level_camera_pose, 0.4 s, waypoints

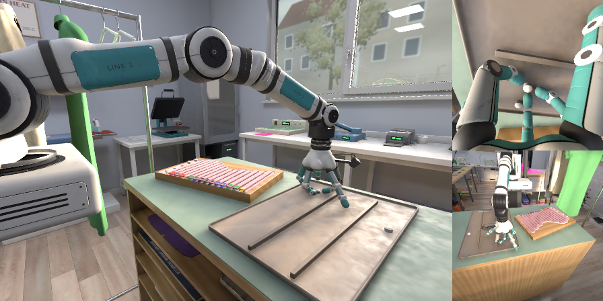R 293 294 685, 0 100 0, -100 0 7, 27, tips 0 -22 132, 113 -37 129, 13 17 132, -12 18 132, -112 -36 129. Base. Camera 299, 0 21 98, 100 2 0
R573574421500600500400500507027t500500500i500500500m500500500r500500500l500500500 B500500500

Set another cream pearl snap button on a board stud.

R573574421499600500400499507015t500507500m496495500r504494500
